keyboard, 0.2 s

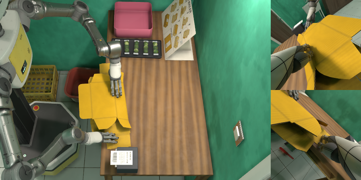R -158 1632 636, 1 100 -1, 96 0 27, 42, tips 30 103 102, 29 154 106, 4 168 107, -19 156 107. L -75 1588 1019, 0 100 7, -12 -7 99, 39, tips 31 -107 98, 28 -158 101, 3 -166 109, -19 -156 105. Base. Camera 2418, 3 85 52, 100 -4 0

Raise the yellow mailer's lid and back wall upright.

R> x18 index 0 -1 1 middle 0 -1 1 ring 0 0 -1 L> z2 middle 1 0 0
